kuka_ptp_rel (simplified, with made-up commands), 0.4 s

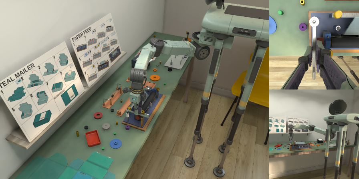R joints -43 105 -97 60 -73 91 103, 414 622 903, 0 0 -100, 0 -100 0, 7. Torso joints 620. Base. Camera -6 1540 1826, 34 -72 -61, -90 -43 0

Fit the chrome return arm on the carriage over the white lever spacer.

PTP_REL {A1 0.07, A2 -0.18, A3 -0.09, A4 0.03, A5 -0.12, A6 -0.18, A7 -0.32}
GRIP(0.0)
